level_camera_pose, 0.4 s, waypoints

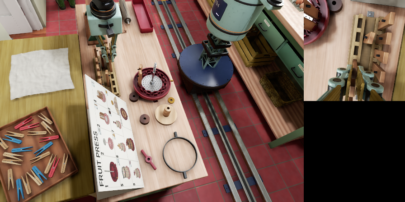R -124 697 620, 0 100 0, -97 0 -24, 10. Camera 816, 9 87 49, 99 -11 0
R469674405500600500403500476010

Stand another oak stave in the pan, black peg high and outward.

R469669405500600500403500477001
